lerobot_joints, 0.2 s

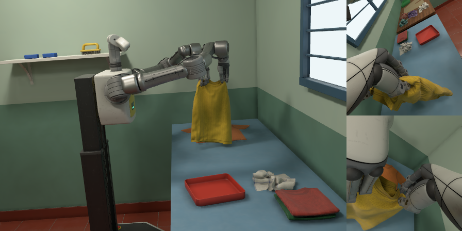R joints 99 23 -63 75 98 -66 -2, 667 173 1209, 0 0 -100, 25 97 0, 3, tips 18 44 132, 25 63 135, 6 64 135, -11 58 131. L joints 71 72 -39 125 106 -72 4, 540 172 1202, -1 0 -100, -37 93 0, 2, tips 17 -43 133, 24 -61 135, 6 -62 135, -11 -57 131. Torso joints 753. Base. Camera 362 -1894 1482, 0 98 -22, 100 -1 -7
{"right_j1.pos": 99.1, "right_j2.pos": 23.2, "right_j3.pos": -63.0, "right_j4.pos": 75.3, "right_j5.pos": 98.4, "right_j6.pos": -65.5, "right_j7.pos": -1.9, "right_grip.pos": 3, "right_thumb_x.pos": 17.6, "right_thumb_y.pos": 43.8, "right_thumb_z.pos": 132.4, "right_index_x.pos": 25.4, "right_index_y.pos": 63.1, "right_index_z.pos": 134.7, "right_middle_x.pos": 6.4, "right_middle_y.pos": 63.6, "right_middle_z.pos": 134.9, "right_ring_x.pos": -10.9, "right_ring_y.pos": 58.1, "right_ring_z.pos": 131.1, "left_j1.pos": 70.8, "left_j2.pos": 72.1, "left_j3.pos": -38.9, "left_j4.pos": 124.9, "left_j5.pos": 106.1, "left_j6.pos": -71.9, "left_j7.pos": 3.6, "left_grip.pos": 2, "left_thumb_x.pos": 17.4, "left_thumb_y.pos": -43.4, "left_thumb_z.pos": 133.1, "left_index_x.pos": 24.2, "left_index_y.pos": -61.3, "left_index_z.pos": 135.3, "left_middle_x.pos": 6.0, "left_middle_y.pos": -62.2, "left_middle_z.pos": 134.7, "left_ring_x.pos": -11.0, "left_ring_y.pos": -57.2, "left_ring_z.pos": 131.2, "t1.pos": 752.5, "forward.pos": 0.0, "left.pos": 0.0, "turn_left.pos": 0.0}

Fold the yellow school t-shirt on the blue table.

{"right_j1.pos": 99.2, "right_j2.pos": 23.3, "right_j3.pos": -62.9, "right_j4.pos": 75.4, "right_j5.pos": 98.4, "right_j6.pos": -65.6, "right_j7.pos": -1.9, "right_grip.pos": 0, "right_thumb_x.pos": 17.6, "right_thumb_y.pos": 54.8, "right_thumb_z.pos": 128.4, "right_index_x.pos": 23.9, "right_index_y.pos": 54.5, "right_index_z.pos": 131.6, "right_middle_x.pos": 6.2, "right_middle_y.pos": 59.6, "right_middle_z.pos": 133.1, "right_ring_x.pos": -11.0, "right_ring_y.pos": 58.5, "right_ring_z.pos": 131.1, "left_j1.pos": 71.0, "left_j2.pos": 71.8, "left_j3.pos": -39.0, "left_j4.pos": 124.8, "left_j5.pos": 106.0, "left_j6.pos": -72.0, "left_j7.pos": 3.8, "left_grip.pos": 0, "left_thumb_x.pos": 18.5, "left_thumb_y.pos": -55.7, "left_thumb_z.pos": 128.8, "left_index_x.pos": 23.0, "left_index_y.pos": -52.7, "left_index_z.pos": 132.1, "left_middle_x.pos": 6.3, "left_middle_y.pos": -58.3, "left_middle_z.pos": 133.2, "left_ring_x.pos": -11.0, "left_ring_y.pos": -57.3, "left_ring_z.pos": 131.2, "t1.pos": 752.5, "forward.pos": 0.0, "left.pos": -0.1, "turn_left.pos": 0.0}
